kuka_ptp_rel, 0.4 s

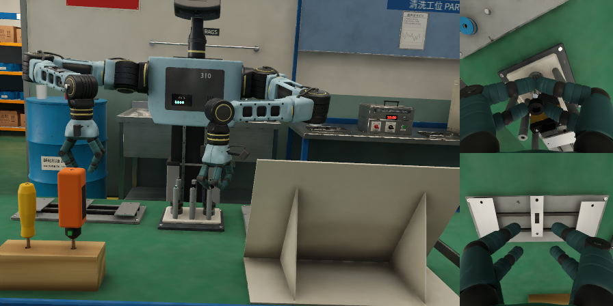R joints 109 76 -114 124 90 -82 -42, 389 -294 126, 0 0 -100, 0 100 0, 39, tips 18 -28 131, 19 27 131, -19 27 131, -19 -27 131. L joints 78 33 -88 104 -101 88 46, 437 81 82, 0 1 -100, 90 -43 0, 0, tips 19 6 109, 19 -8 108, -19 -18 109, -19 17 109. Torso joints 741. Base. Camera 1563 62 415, -98 4 -19, 4 100 5

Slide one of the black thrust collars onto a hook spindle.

R: GRIP(39.2)
L: PTP_REL {A1 -0.66, A2 -0.12, A3 -0.37, A4 -0.37, A5 -0.71, A6 -0.61, A7 -0.13}
